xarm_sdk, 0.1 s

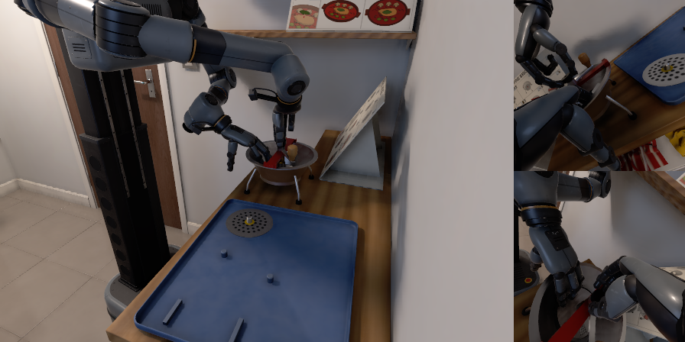R 530 94 152, -1 0 -100, -48 88 0, 26, tips 17 25 124, 25 68 125, 6 67 125, -13 41 67. L 441 57 58, 17 4 -98, -95 -26 -17, 96, tips 17 13 122, 29 -106 123, 6 -107 125, -18 -107 121. Base. Camera 901 -637 467, -47 76 -45, 85 52 -1
right.set_servo_cartesian([529.7, 93.9, 151.8, 179.9, -0.4, -151.4])
right.set_gripper_position(230)
right.move_thumb(17.4, 25.1, 124.1)
right.move_index(25.4, 67.9, 124.5)
right.move_middle(5.6, 67.2, 124.9)
right.move_ring(-13.1, 40.5, 66.6)
left.set_servo_cartesian([441.4, 57.2, 57.6, -170.0, -0.5, -74.8])
left.set_gripper_position(850)
left.move_thumb(16.9, 12.9, 121.8)
left.move_index(29.1, -106.4, 123.3)
left.move_middle(5.6, -107.2, 125.3)
left.move_ring(-18.0, -107.0, 121.0)
base.move(0.0, 0.0, 0.0)

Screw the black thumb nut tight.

right.set_servo_cartesian([531.7, 94.3, 150.7, 179.9, -0.4, -145.9])
right.set_gripper_position(199)
right.move_thumb(17.4, 32.1, 122.1)
right.move_index(25.4, 67.9, 123.5)
right.move_middle(5.6, 66.2, 123.9)
right.move_ring(-13.1, 40.5, 65.6)
left.set_servo_cartesian([441.1, 58.7, 49.4, -172.1, -0.3, -74.8])
left.move_thumb(16.8, 12.6, 122.0)
left.move_index(29.2, -106.4, 123.5)
left.move_middle(5.6, -101.1, 127.1)
base.move(-0.1, 0.0, 0.0)
